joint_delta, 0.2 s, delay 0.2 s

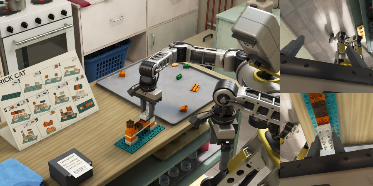R joints 88 31 -79 92 -92 100 14, 474 -122 97, 1 0 -100, 72 -69 0, 30. L joints 5 121 18 106 127 -101 23, 317 378 283, 0 0 -100, 0 -100 0, 110. Torso joints 310. Base. Camera 631 1316 1081, -7 -85 -52, -100 9 0

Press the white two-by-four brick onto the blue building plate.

R477505487502484479496470 L491506504494503502497500 T499 B500500500
